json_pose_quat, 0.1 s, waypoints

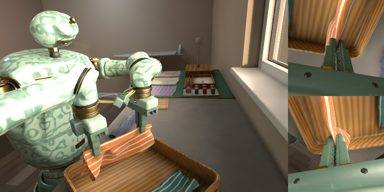R 415 -188 148, -6 7 -100, 88 -47 -8, 4. L 491 -38 147, -10 1 -100, -90 43 9, 4. Base. Camera 742 -538 454, -39 86 -33, 92 39 -8
{"right": {"position": [0.415, -0.188, 0.148], "rotation": [0.045, -0.856, -0.514, 0.008], "gripper": 0.004}, "left": {"position": [0.491, -0.038, 0.147], "rotation": [0.038, 0.535, -0.844, -0.030], "gripper": 0.004}, "base": [0.000, 0.000, 0.000]}

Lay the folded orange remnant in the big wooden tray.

{"right": {"position": [0.415, -0.188, 0.141], "gripper": 0.005}, "left": {"position": [0.491, -0.038, 0.141], "gripper": 0.006}, "base": [0.000, 0.000, 0.001]}
